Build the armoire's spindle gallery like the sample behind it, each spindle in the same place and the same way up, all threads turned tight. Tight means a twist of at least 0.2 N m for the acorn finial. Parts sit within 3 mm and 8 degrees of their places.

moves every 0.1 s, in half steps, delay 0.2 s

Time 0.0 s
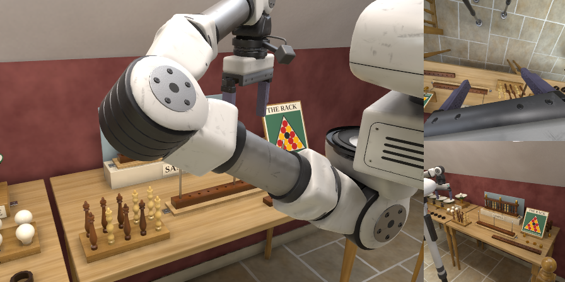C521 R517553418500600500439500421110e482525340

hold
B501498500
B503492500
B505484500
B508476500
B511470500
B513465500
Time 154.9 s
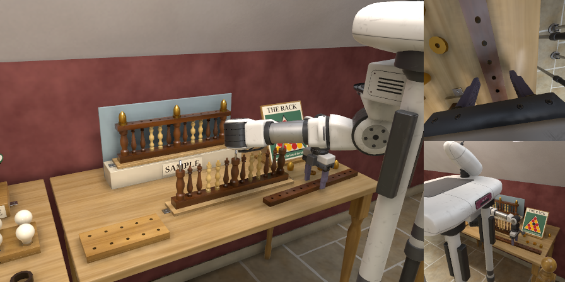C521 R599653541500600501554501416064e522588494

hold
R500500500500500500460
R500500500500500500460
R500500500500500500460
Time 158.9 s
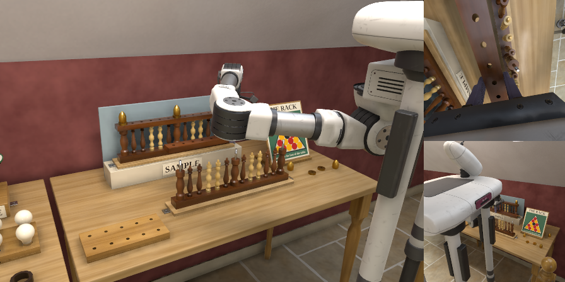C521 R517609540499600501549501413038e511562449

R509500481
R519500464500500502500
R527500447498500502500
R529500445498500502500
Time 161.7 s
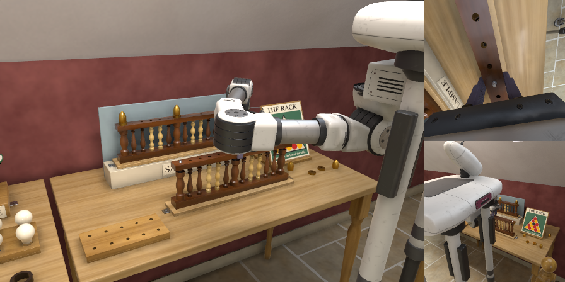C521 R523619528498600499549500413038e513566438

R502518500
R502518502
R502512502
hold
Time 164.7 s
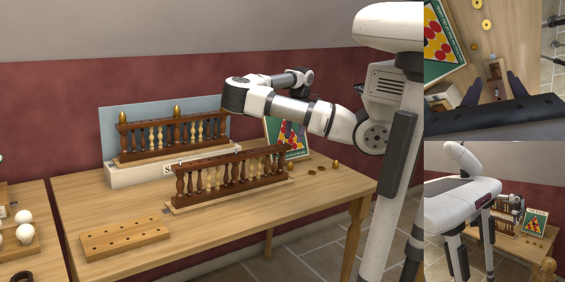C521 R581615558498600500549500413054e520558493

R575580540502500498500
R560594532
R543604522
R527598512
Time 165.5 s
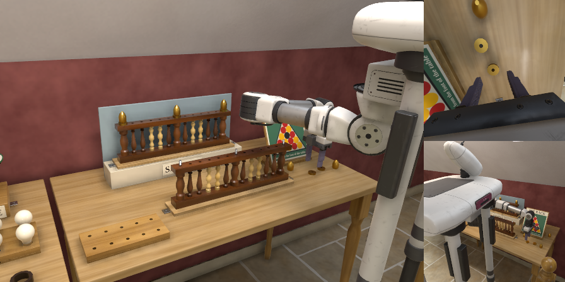C521 R606646571499600500549501413054e535574517

R498500500
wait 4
R498500500
hold
hold
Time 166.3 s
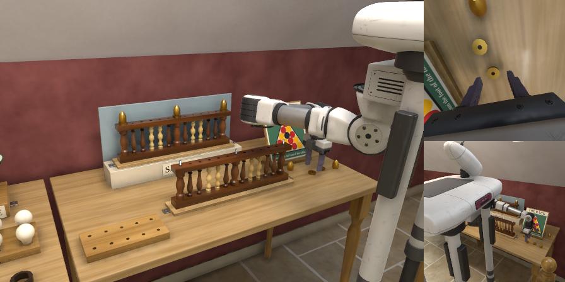C521 R606649571499600501549501413054e535575517

hold
R500514502
R500528502
R499536504
R499532504500502498500
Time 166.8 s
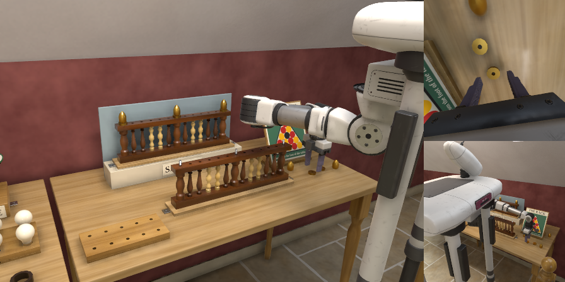C521 R605651571499600501549501413054e535576517

R500522502
R500510500500500500500
R500500500
R500500500500500500460
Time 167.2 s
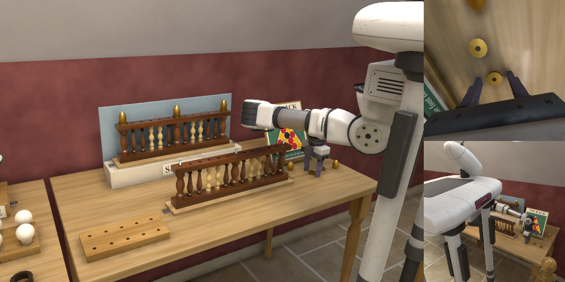C521 R605656572500600501548500412054e535579517

R500500500500500500460
R500500500500500500460
hold
R500500500500500500460
R500500500500500500490
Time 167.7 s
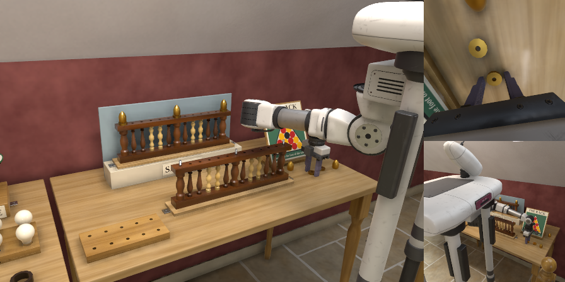C521 R605656572500600500548500413034e536579517

R500488500500500500490
R500468500500500500490
R498436502
R496408499
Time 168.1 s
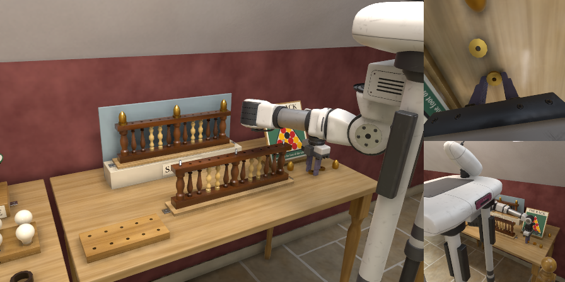C521 R605655572500600500548500413031e535579517

R492388497e487448490
R485382492
R470386486
R455394478
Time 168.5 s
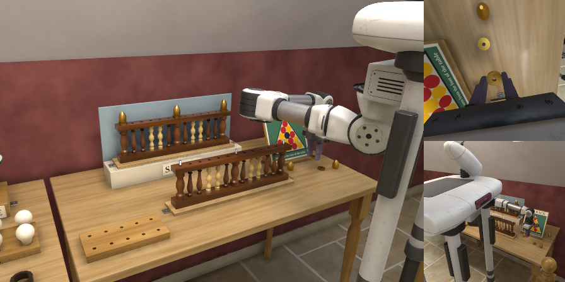C521 R604636571500600501548501412031e534570516

R438408468
R423422457
R410440452
R402458449e450492403
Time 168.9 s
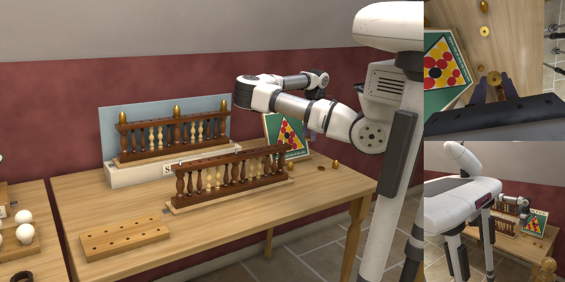C521 R594615566500600501548501412031e528559508

R398476444
R395488442
R395494442
R395498444
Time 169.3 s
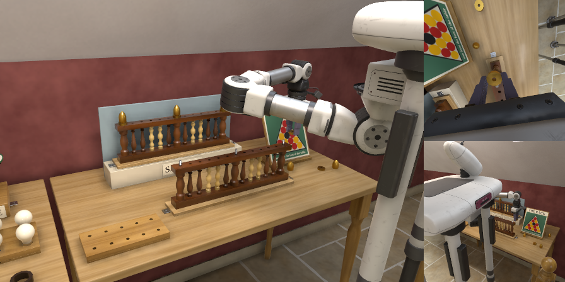C521 R574608555500600501548501412031e518557488

R395498444500498500500
R395498444
R395498442
R395500442e500518407
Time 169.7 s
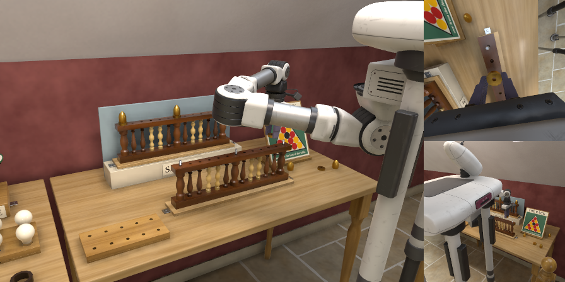C521 R553607544500600501549500413031e512558466

R395502444
R396506444
R410510450
R432516463
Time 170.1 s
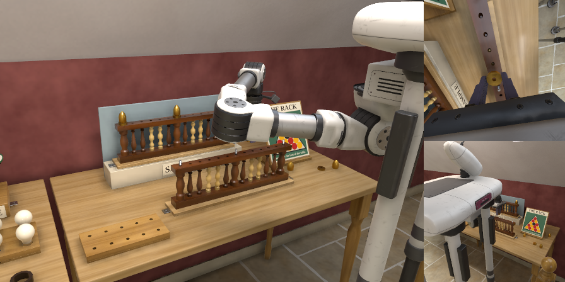C521 R531607533500600501549500413031e512562447

R460516479
R481508491
R496502497
hold
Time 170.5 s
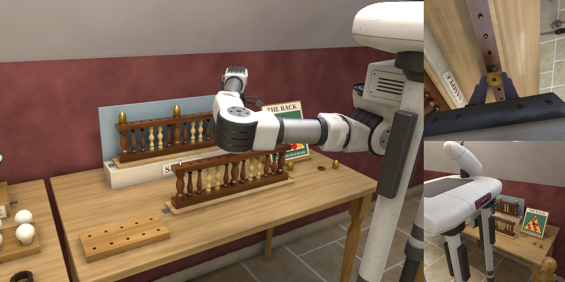C521 R519610526500600500549500413031e513564436

hold
R508502503
R513504506
R519506509
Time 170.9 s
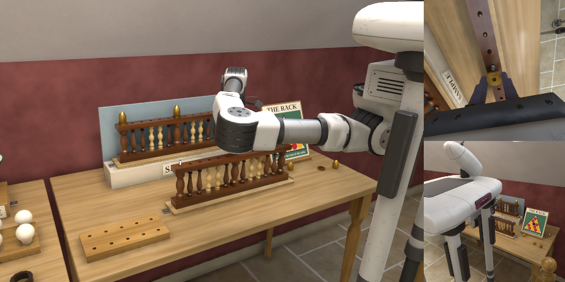C521 R519610526500600500549500413031e513564436

R517508508
R511508506
R504508503
R500510500
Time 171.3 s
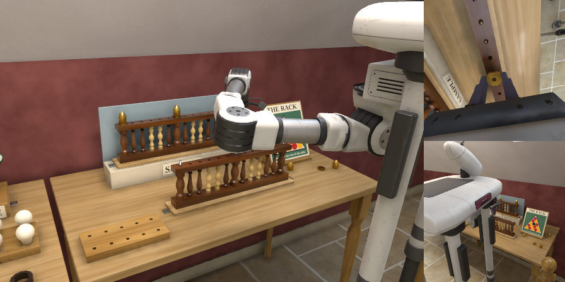C521 R522611527500600500549500413031e513564437

R500512500
R500510500
hold
hold
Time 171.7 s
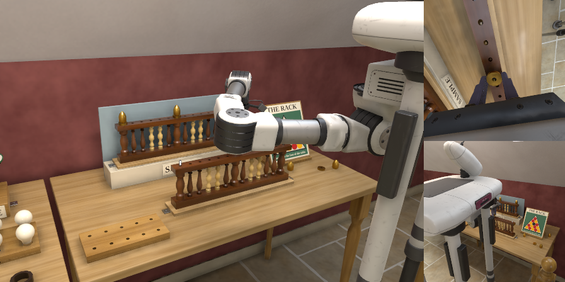C521 R522613527500600500549501413031e513565438

hold
R500504500504500503500
R502510498509500505500
R503512496511500506500
R503510496509500505500
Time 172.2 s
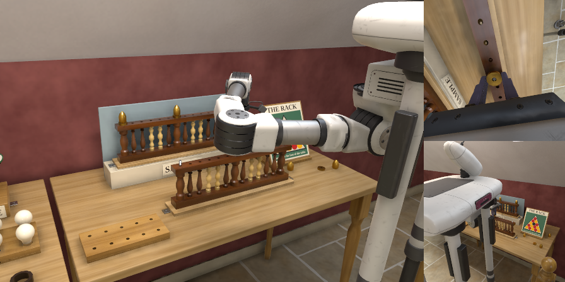C521 R522614527499600502549502413031e513566437

R504510497
R504510499
R504512499491500493500
R502510500483502490500
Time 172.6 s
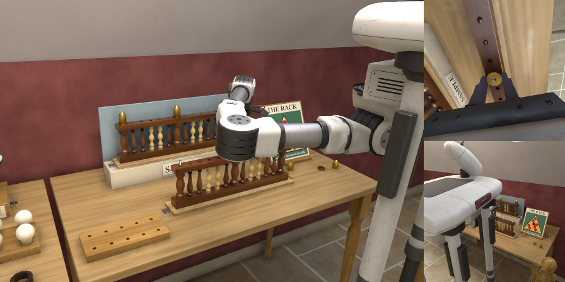C521 R522616527495600508549510413031e514568433

R502506500
R502502500494500497500
hold
hold
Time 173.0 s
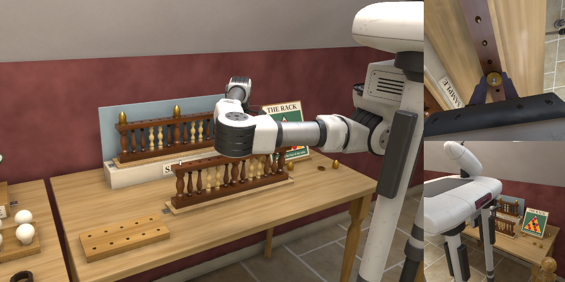C521 R522618527499600501548501413031e513567437

R502502500500500500519
hold
hold
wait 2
R500500500
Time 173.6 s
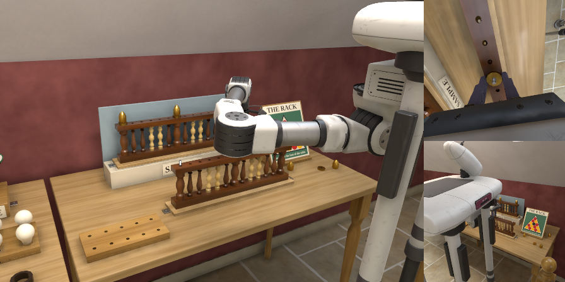C521 R523618527499600500549501413040e513567437

R500496500
R498480500
R502462502500502500500
R520448517500516500500
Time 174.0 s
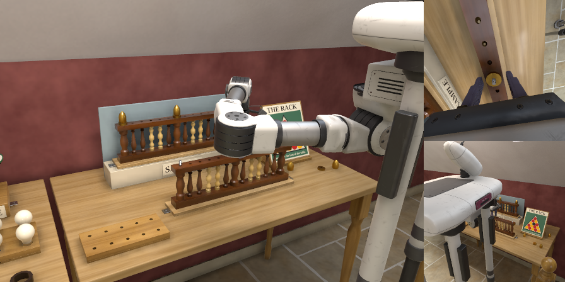C521 R523617527499600500549501413050e513567437

R542448534500532500500
R563460555500548500500e491486571
R578476567498560500500
R589490572498566500500
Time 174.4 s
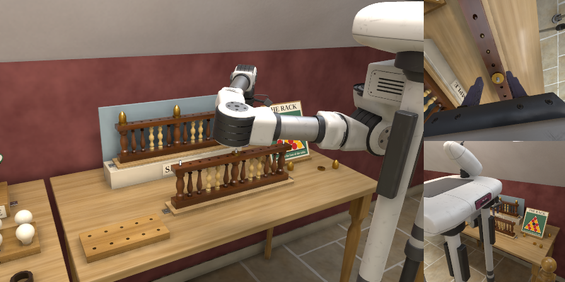C521 R528608532499600501536501407050e512563441

R589496572500566500500
R589500572500566500500
R587504572500566498500
R589508574500566498500
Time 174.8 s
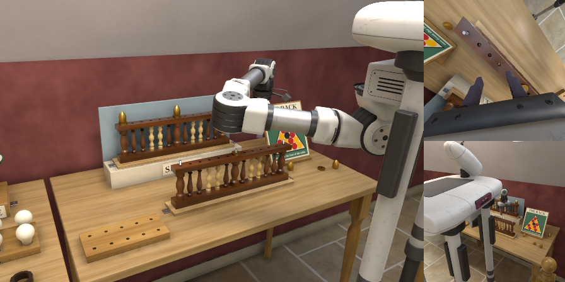C521 R546605546499600500491500400050e511561461

R587514572500566500500
R588522570500564500500
R584534568500562500500
R578552563502558500500
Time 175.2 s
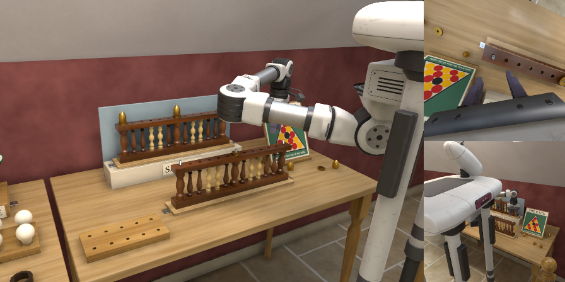C521 R564607560499600500447499415050e515561482

R569568556502552500500
R556584548500542500500e530548561
R546594536500534500500
R533602525500524500500
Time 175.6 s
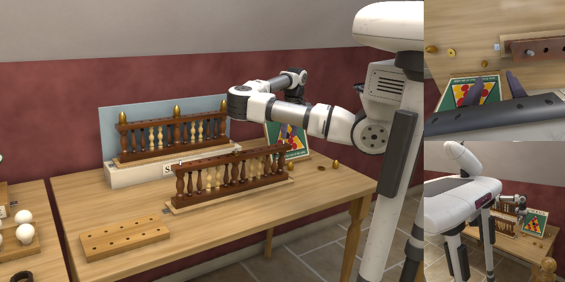C521 R579618573499600500419499442050e522566500

R522600517502516498500
R511586508502508498500
R504562503
R500532500
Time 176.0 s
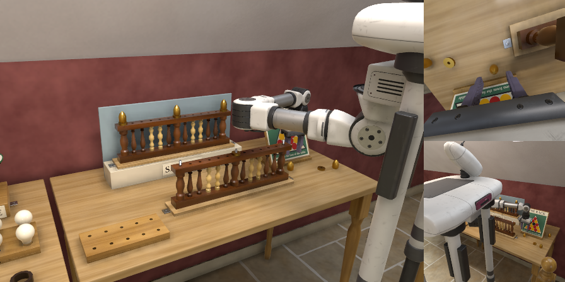C521 R585639578500600500411500455050e527576508

R500512500500500500500
hold
hold
R497510504
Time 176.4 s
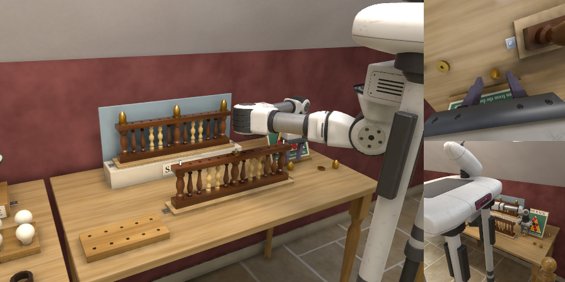C521 R585645578500600500410500456050e528580508

R495520507
R497534508
R499540504
R500540500
